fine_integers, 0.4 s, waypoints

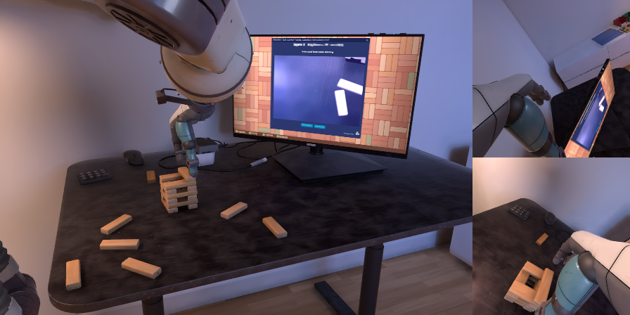R 479 -87 111, -1 0 -100, 12 99 0, 63, tips 21 1 154, 21 116 155, 9 54 87. L 814 33 600, 0 0 -100, -100 0 0, 119, tips 21 14 152, 30 -130 154, 6 -130 154. Camera 142 -918 424, 47 82 -32, 86 -50 -1
47868,-8748,11124,-1821,-31300,64,6324,2099,113,15357,2142,11550,15484,889,5404,8732,81393,3257,59986,22171,-22205,-27,11900,2142,1351,15194,2991,-12961,15359,578,-13013,15447

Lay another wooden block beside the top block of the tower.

46491,72,12195,-1792,-31282,65,6567,2104,-86,15353,2150,11594,15477,889,5408,9202,81418,3247,59911,22196,-22246,16,11900,2134,1348,15195,2995,-12956,15361,578,-13007,15449
